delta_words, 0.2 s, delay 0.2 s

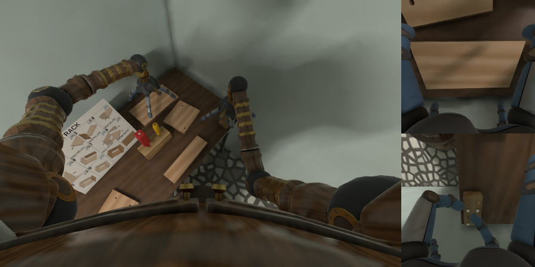R 161 854 494, 0 100 0, -6 0 100, 27, tips 0 -26 163, 145 0 158, 0 20 163, -146 0 158. L -305 883 653, -1 100 -2, 6 -2 -100, 195, tips 0 137 159, 138 0 162, 0 -137 162, -137 0 162. Base. Camera 949, 0 91 42, 100 0 0

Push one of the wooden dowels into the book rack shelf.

R right 0 close 9t500506498i498500501m500495497r502500502 L left 3 down 13 away 1 tipaway 1t500500500i500500500m500499499r499500499 B500500500
